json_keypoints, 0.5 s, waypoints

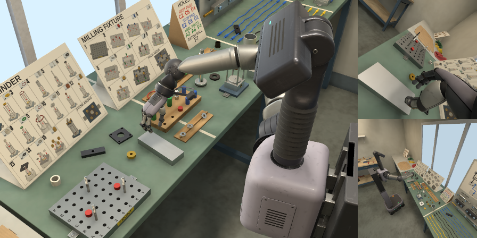R 480 -278 928, 1 1 -100, 51 86 1, 29, tips 13 18 104, 20 60 105, 5 60 105, -8 34 55. Base. Camera 54 645 1819, 26 -72 -65, -94 -34 -1
{"arm": {"points": [478.8, -278.9, 1047.8, 467.7, -299.3, 927.6, 492.6, -257.1, 928.1], "thumb": [12.8, 18.3, 104.4], "index": [20.1, 59.8, 105.2], "middle": [4.8, 59.9, 104.7], "ring": [-8.4, 34.0, 55.2]}, "base": [0.0, 0.0, 0.000]}

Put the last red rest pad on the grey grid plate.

{"arm": {"points": [458.1, -464.9, 1032.1, 446.4, -485.9, 912.0, 471.5, -443.5, 912.2], "thumb": [12.9, 18.3, 104.4], "index": [20.0, 60.0, 105.2], "middle": [4.8, 59.6, 105.1], "ring": [-8.4, 34.0, 55.3]}}
